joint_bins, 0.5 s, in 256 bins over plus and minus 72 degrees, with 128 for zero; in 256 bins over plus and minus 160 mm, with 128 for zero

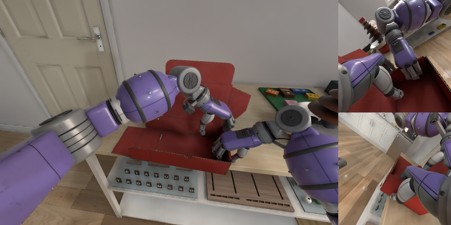R joints 70 28 -19 91 79 -94 -57, 521 -128 782, 1 14 -99, 4 99 14, 8, tips 14 35 124, 18 58 125, 3 58 125, -12 58 121. L joints 106 13 -66 73 83 -66 -29, 586 -93 848, 6 -5 -100, -16 99 -6, 64, tips 15 -8 125, 21 -88 125, 4 -86 125, -12 -86 121. Torso joints 302. Base. Camera 203 12 1198, 80 11 -59, 13 -99 0

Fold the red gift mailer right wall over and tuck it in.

128 128 128 128 128 128 128 0 127 119 133 128 133 130 128 130 129 128 130 129 127 128 128 127 128 129 127 124 128 128 128 128 130 128 128 128 128 128 128 128 128 128 128 128
